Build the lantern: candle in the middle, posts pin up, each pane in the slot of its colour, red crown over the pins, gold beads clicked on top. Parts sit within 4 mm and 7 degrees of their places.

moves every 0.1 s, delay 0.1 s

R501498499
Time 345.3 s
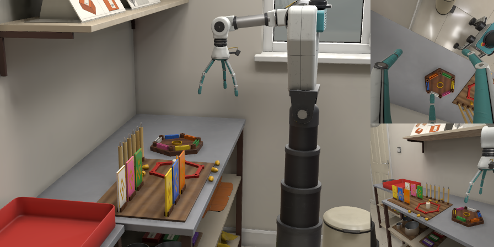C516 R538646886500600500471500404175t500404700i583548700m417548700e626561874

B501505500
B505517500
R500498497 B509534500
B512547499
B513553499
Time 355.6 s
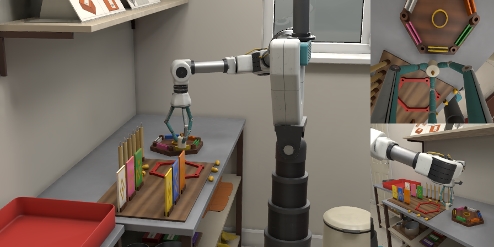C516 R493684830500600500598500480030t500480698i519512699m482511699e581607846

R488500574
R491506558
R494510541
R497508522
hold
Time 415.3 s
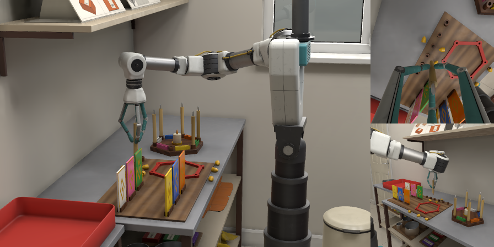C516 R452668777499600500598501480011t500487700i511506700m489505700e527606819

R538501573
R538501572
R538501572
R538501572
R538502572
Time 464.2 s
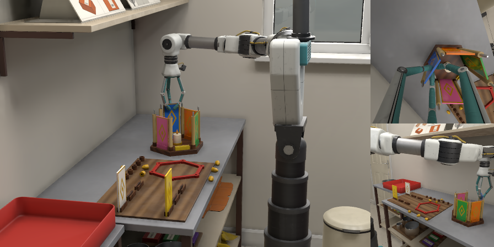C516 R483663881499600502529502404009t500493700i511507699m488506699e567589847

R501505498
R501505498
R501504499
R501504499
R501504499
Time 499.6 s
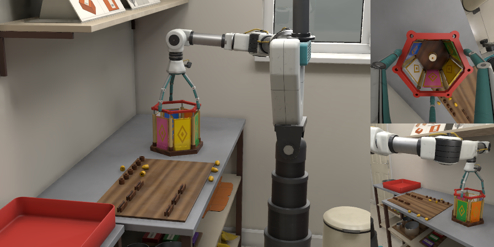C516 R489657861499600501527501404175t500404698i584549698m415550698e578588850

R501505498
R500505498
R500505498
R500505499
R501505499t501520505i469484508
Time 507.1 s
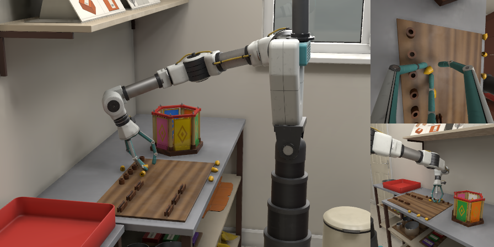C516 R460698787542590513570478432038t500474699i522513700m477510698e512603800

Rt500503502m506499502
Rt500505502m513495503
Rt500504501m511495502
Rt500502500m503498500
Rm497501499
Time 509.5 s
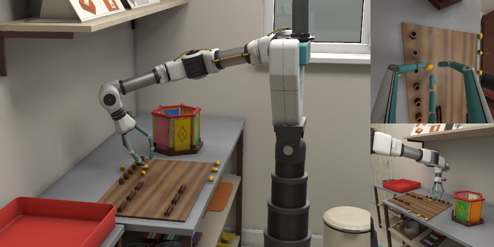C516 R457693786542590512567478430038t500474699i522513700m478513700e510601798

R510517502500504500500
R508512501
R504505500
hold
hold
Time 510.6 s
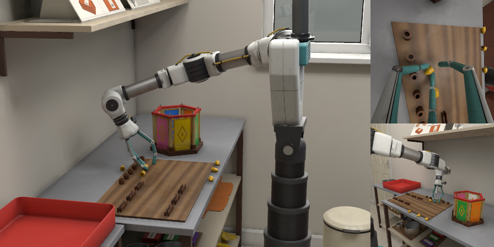C516 R460698787543590509562478425026t500483700i522513700m485509700e512604799

Rt500503500m504497499
Rt500504499m505495498
Rm505494498
Rt500504498m505493497
Rm506493497
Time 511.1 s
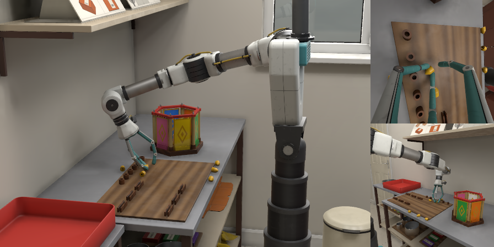C516 R460698787543590509562478425025t500485700i522513700m486509700e512604799

hold
hold
Rt500501500i513507499m499499500
Ri519511499
Rt500502501i516509500
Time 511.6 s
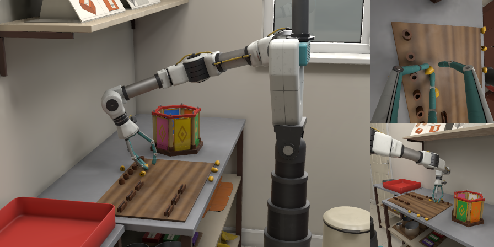C516 R460698787543590509562478425027t500484699i525514700m487508699e512604799

Rt500503500m501497500
Rt500504499m502496500
Rm504495499
Rt500503498m506494499
hold
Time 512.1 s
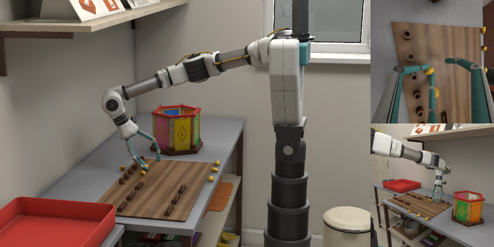C516 R460698787543590509562478425040t500485700i540523700m485509701e512604799

hold
hold
R504489501499500502500
R509480503498500504500
R519471510496499510500
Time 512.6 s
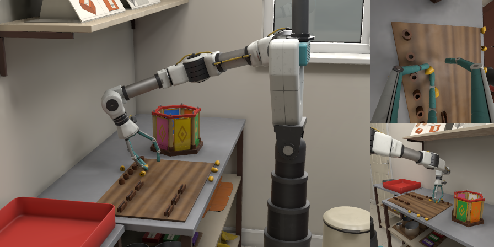C516 R460698787543590509562478425039t500484699i540523700m486508701e512604800

R530468516493498514500
R541467522491497519500
R551466527488497523500
R559466530487496527500
R564466532486496529500
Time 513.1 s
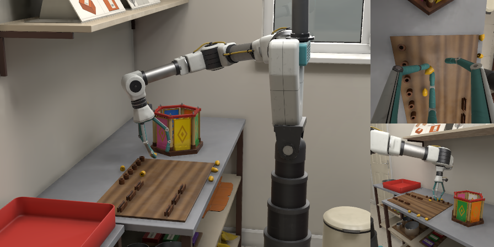C516 R470687794523597502568485428039t500484699i540523700m486508701e533596828

R567467533486496530500
R567467534487495531500
R567468535487495532500
R563468536487495532500
R555469538488496531500
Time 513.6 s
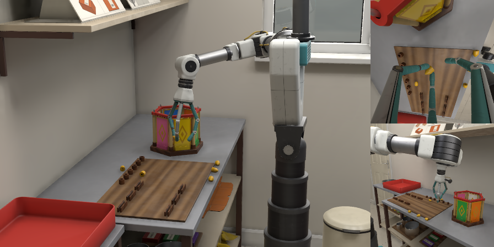C516 R493675806481597483575504434039t500484699i540523700m486508701e588588851

R546471540489497531500
R533473546490498531500e590472472
R523474552491498531500e571491472
R514476558492499531500e552508476
R506480560492499531500
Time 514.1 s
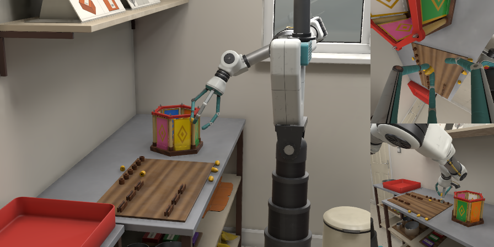C516 R509662822445577467573525436039t500484699i540523700m486508701e632574843

R501486556493499529500
R499495544495499524500
R498501529497500516500
R499503514499500509500
R499500505
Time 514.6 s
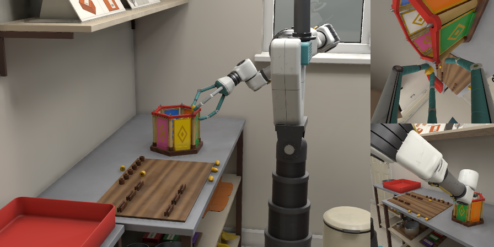C516 R509656842423549460562543434039t500484699i540523700m486508701e641582839

hold
hold
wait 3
R501499497
hold
hold
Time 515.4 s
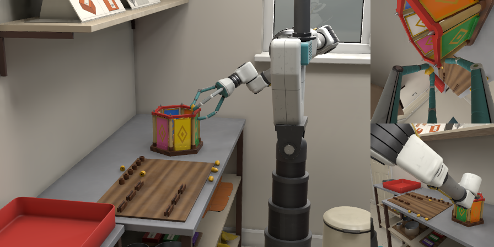C516 R508656844421546460560545434039t500484699i540523700m486508701e641583839

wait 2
R500498499499500500500
R499498500498500499500
R499498501
R499499501498500499500
R500500500
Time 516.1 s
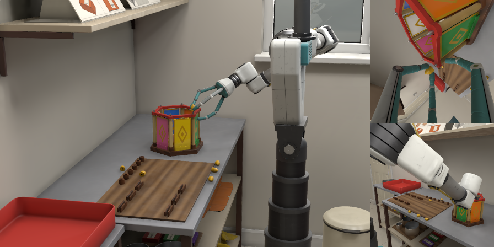C516 R508656844421546459560543433039t500484699i540523700m486508701e640583839

R501502499
R501504498
R501505498
R501505499e494498504
R500505499
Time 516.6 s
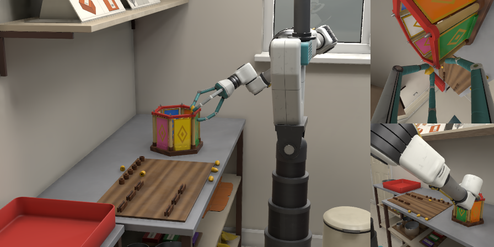C516 R508658844422546458561542433039t500484699i540523700m486508701e639583840

R500506499
R500504498
hold
hold
hold
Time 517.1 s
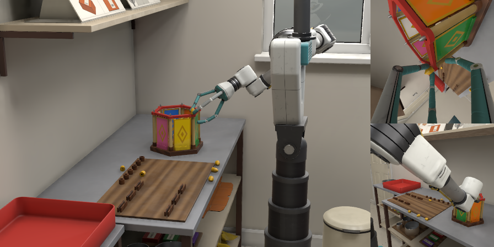C516 R508660844421546458560542433039t500484699i540523700m486508701e638582841

Rt500485500m488507500
Rt500483500m484509500
Rt500483499m484510499
Rt500497500m496503499
Rt500505500m504498499
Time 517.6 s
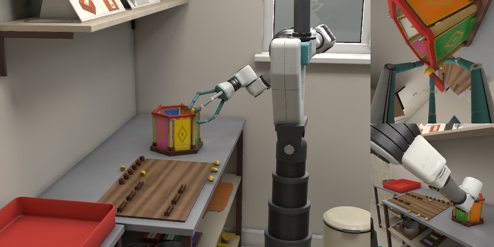C516 R508660844422546459560542433063t500466699i540523700m471517700e638582841

Rt500507501m506497500
hold
Rm502499500
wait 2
R499494498504500493500
R498490497508500485500
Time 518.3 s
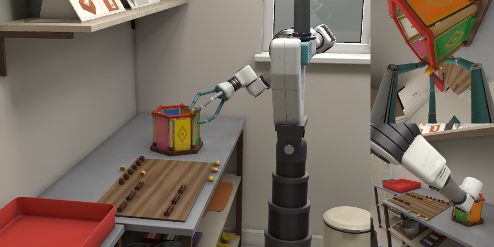C516 R508660844422546459561542433054t500473700i540523700m476514700e638582841

R495485495512499477500
R494484494514499473500
R493484494516500471500
R493486496517500470500
R493486497517501469500
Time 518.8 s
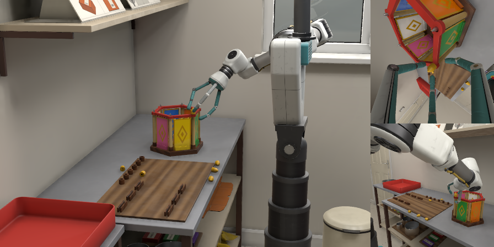C516 R507657843439571466572533439054t500473700i540523700m476514700e634576843

R493486499517501469500
R493486499517502469500
R492486498517501469500
R492487497517501470500
R493488496515501472500
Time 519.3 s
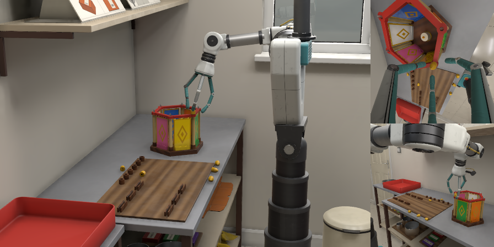C516 R507654843474596486582514444054t500473700i540523700m476514700e614578849

R495491496511501480500
hold
hold
hold
hold
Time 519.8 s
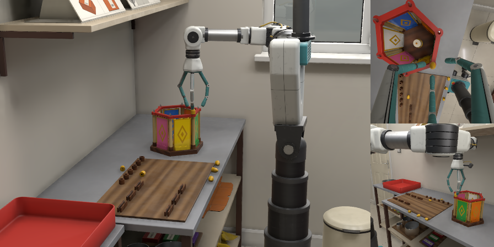C516 R506652843499600500583500444054t500473700i540523700m476514700e596581851

R501499499
hold
hold
R502498499
hold
hold
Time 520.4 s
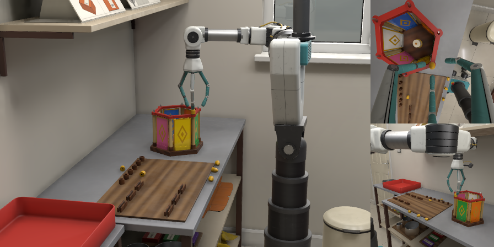C516 R507652843500600500583500444054t500473700i540523700m476514700e595581851

R501499499
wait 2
Rt500517500i480489500m520488497
hold
Rt500518498i480488499m519489496
Rt500511498i480489497
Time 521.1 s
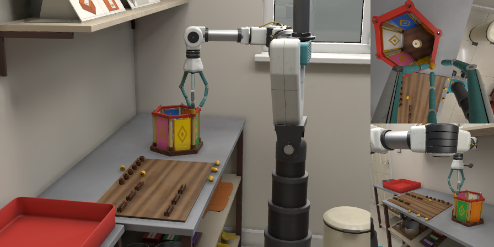C516 R507652843500600500583500444017t500489700i523513700m494503698e596581851

Ri481489497
Rt500505499i485491497
Ri492495498
hold
hold
hold
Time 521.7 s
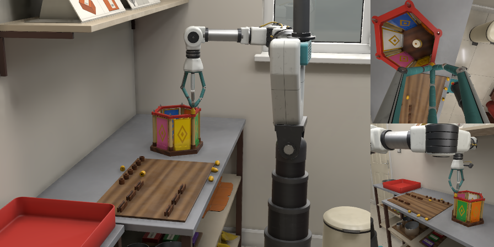C516 R507652843500600500583500444000t500494699i506503698m496503697e596581851

hold
R500498498
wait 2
R500504498
R500510498
R500516498
R500516498t500504499m504497499
R501517499t500507498i490496497m507495499
R501515500t500510497i486494496m510493498
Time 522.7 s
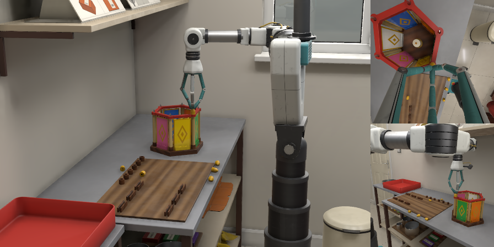C516 R506653843499600500583501444000t500495699i506502697m496502696e595581851

R501508501500499499500t500513496i481492494m513491498
R501501501t500516495i480492494m515490498
R501500501t500518494i479492493
R501500500t500521492i476490490m518487494
Rt500502498i496497497m505495495
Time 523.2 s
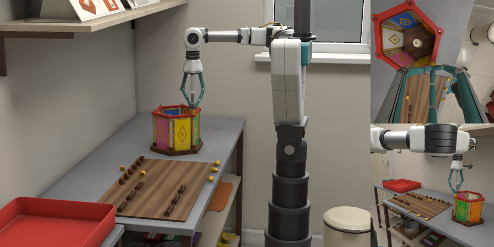C516 R506653843499600500584500445000t500496699i503503698m496504700e595582851

Ri497496497m504495495
Rm504496496
Ri496497498m504497498
Rt500491501i507504502m492504502
Rt500482501i513506502m487507502
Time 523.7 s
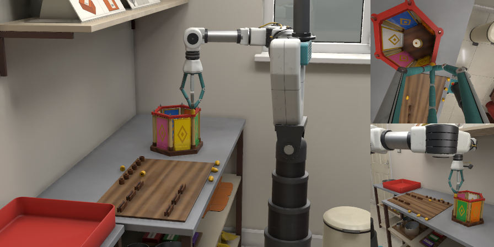C516 R506653843500600500584500445000t500495698i505503698m496503698e595582851

R501499499t500474501i519510502m481510502
R501497499t500486501i513507501m487507501
R501495499t500497500i506504500m494504500
R501493498
R500489498
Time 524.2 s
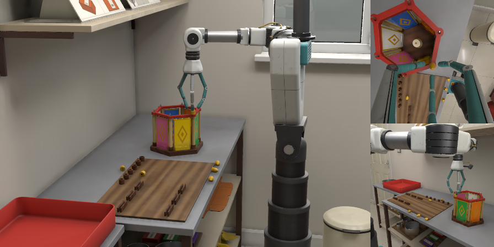C516 R506653843500600500584500445040t500472700i523513700m478513700e595581851

R499484497t500501500
R495484491499501501500
R489490481496503502500
R480502467493505503500
R471515454489507504500e478508499
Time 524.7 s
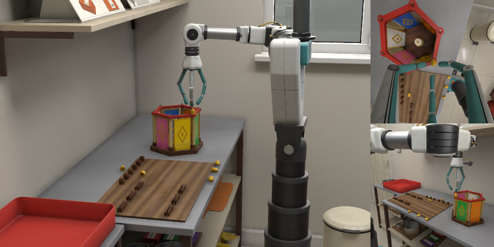C516 R504648840498600498583500444039t500474699i523513700m478513699e593581851

R463527444487509505500e473512498
R460534439485510505500e471516497
R459538437485510506500e472519496
R459539437485510505500
R459540436484510505500
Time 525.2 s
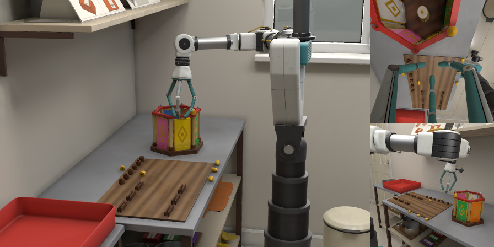C516 R490659819492598482576494435039t500474699i523513700m478513699e583586851

R459540436484510505500
R459541436484509505500
R459540437484509504500
R459541438484509504500
R461543440484509503500
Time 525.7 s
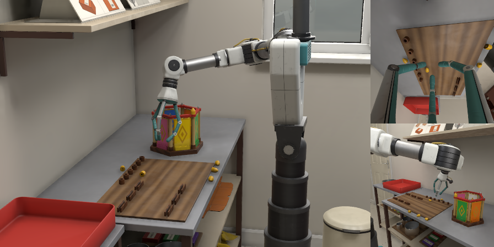C516 R471677790482590461567482428039t500474699i523513700m478513699e566601845

R467542447486508503500
R475538459490506502500
R484528473493504502500
R492516486
hold
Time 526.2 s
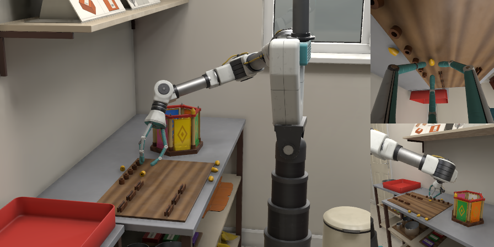C516 R459691772476583449561472426039t500474699i523513700m478513699e558612838

hold
hold
R499505495501499500500
R497511492501498500500
R496516489
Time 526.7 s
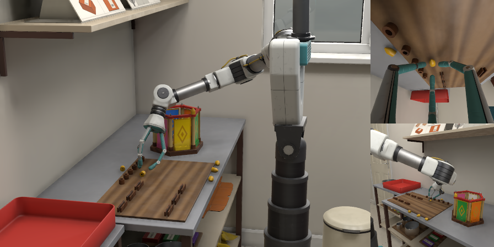C516 R458694770476582448561471426039t500474699i523513700m478513699e557614837

R496515489
R497510491500499500500
R499505495
hold
hold
